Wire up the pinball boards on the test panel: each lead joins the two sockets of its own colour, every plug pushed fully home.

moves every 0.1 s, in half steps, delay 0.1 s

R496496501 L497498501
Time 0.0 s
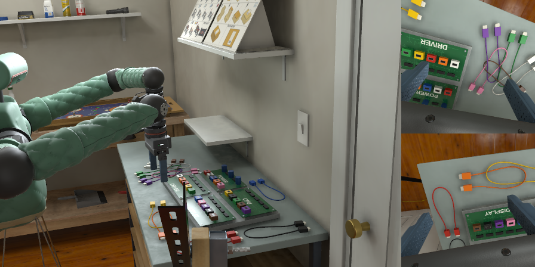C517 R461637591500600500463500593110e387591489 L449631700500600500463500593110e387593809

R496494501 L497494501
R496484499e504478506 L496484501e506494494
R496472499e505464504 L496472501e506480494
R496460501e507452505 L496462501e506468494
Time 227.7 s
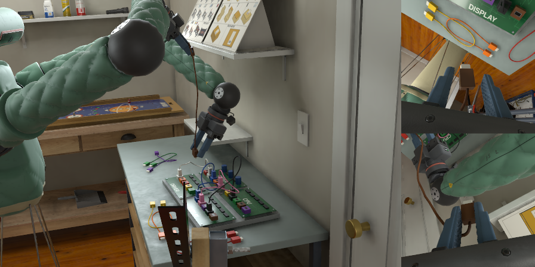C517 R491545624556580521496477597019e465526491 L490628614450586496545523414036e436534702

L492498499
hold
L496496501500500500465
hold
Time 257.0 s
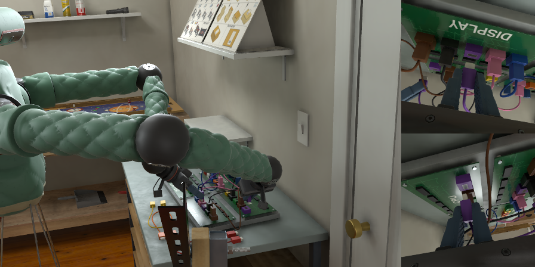C517 R532671614476570567406500467013e475575485 L494671622566571524466499594019e437578722

R490510516 L509510505
R493502508 L501502503
hold
hold
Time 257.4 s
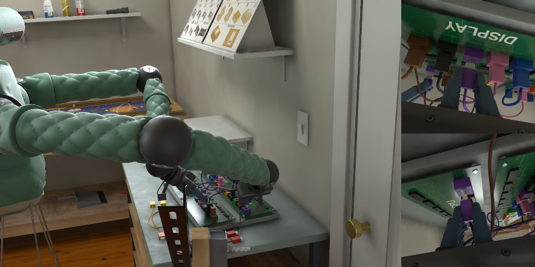C517 R531674616476571567406500467013e477577488 L496674623566571524467500594019e437580722

hold
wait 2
R497496503
L497496503
R497496503
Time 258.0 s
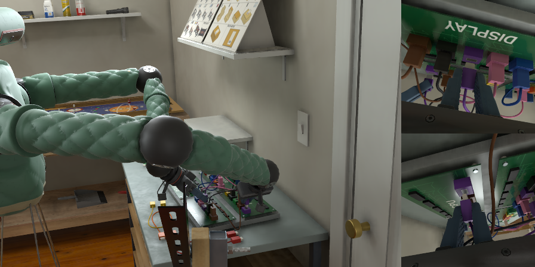C517 R531674617476571567406500467013e477577488 L496674624566571524467500594019e437580722

hold
hold
L497498501
L497498501501500498500
R496496499 L497500501
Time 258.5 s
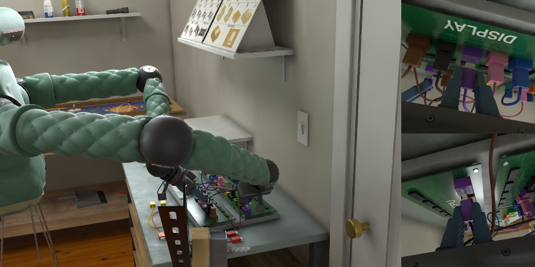C517 R531674617476571567406500467013e477577489 L496674624566571524467500594019e437580722

R496500499502500501500 L496502501
R496502499 L496504501501500498500
R498504499 L497506501
R498506499 L497508503
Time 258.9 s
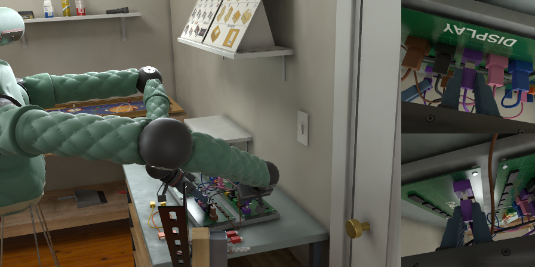C517 R531675616476570567406500467013e477578488 L496675624567570524467500594019e437581722

R497508501 L497508503
R497506501 L497508501
R497508501 L497508501
hold
